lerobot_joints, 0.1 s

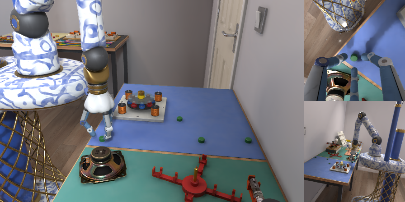R joints 25 38 -1 141 17 2 -56, 313 -122 32, 0 0 -100, 98 22 0, 40, tips 0 -28 147, 24 14 146, -25 14 146. Torso joints 580. Base. Camera 547 -768 471, -10 90 -44, 99 11 1
{"j1.pos": 24.7, "j2.pos": 37.5, "j3.pos": -1.1, "j4.pos": 140.5, "j5.pos": 17.3, "j6.pos": 2.2, "j7.pos": -55.6, "grip.pos": 28, "thumb_x.pos": 0.0, "thumb_y.pos": -28.1, "thumb_z.pos": 146.7, "index_x.pos": 24.1, "index_y.pos": 13.8, "index_z.pos": 146.3, "middle_x.pos": -24.6, "middle_y.pos": 13.9, "middle_z.pos": 146.4, "t1.pos": 580.2, "forward.pos": 0.0, "left.pos": 0.0, "turn_left.pos": 0.0}

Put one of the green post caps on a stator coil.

{"j1.pos": 25.2, "j2.pos": 38.8, "j3.pos": -0.6, "j4.pos": 140.2, "j5.pos": 17.2, "j6.pos": 1.1, "j7.pos": -55.6, "grip.pos": 26, "thumb_x.pos": 0.0, "thumb_y.pos": -24.1, "thumb_z.pos": 146.7, "index_x.pos": 22.1, "index_y.pos": 12.8, "index_z.pos": 146.3, "middle_x.pos": -21.6, "middle_y.pos": 12.9, "middle_z.pos": 146.4, "t1.pos": 580.1, "forward.pos": 0.1, "left.pos": 0.0, "turn_left.pos": 0.0}
